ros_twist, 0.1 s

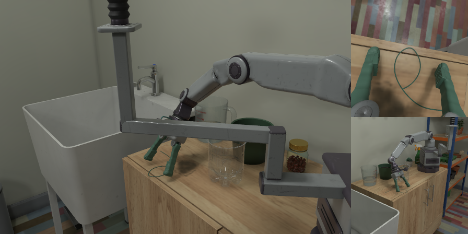R 321 478 28, -36 41 -84, 75 66 0, 100. Camera -526 299 519, 92 13 -37, 13 -99 -3

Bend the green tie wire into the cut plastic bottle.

twist: {linear: {x: 0.018, y: -0.014, z: -0.006}, angular: {x: 0.06, y: 0.06, z: -0.09}}
gripper: {position: 0.060}
